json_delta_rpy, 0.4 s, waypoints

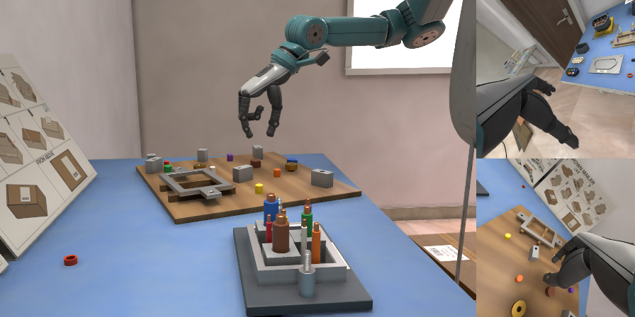R 245 -509 103, 0 1 -100, 96 -29 0, 16, tips 15 25 125, 15 69 126, 6 44 74. L 372 500 248, 0 0 -100, -86 -50 0, 96, tips 15 12 123, 21 -106 124, 4 -106 125. Base. Camera 756 279 267, -49 -84 -23, -86 51 -2

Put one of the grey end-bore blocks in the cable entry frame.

{"right": {"position": {"x": -64.7, "y": -105.8, "z": -20.0}, "rotation": {"roll": -0.4, "pitch": 0.3, "yaw": -5.2}, "thumb": {"thumb_x": 0.1, "thumb_y": -0.3, "thumb_z": 0.0}, "index": {"index_x": -0.1, "index_y": 0.2, "index_z": 0.0}, "middle": {"middle_x": -0.2, "middle_y": -0.6, "middle_z": -0.3}}, "left": {"position": {"x": 0.2, "y": -0.1, "z": 0.3}, "rotation": {"roll": 0.1, "pitch": 0.0, "yaw": 0.0}}}
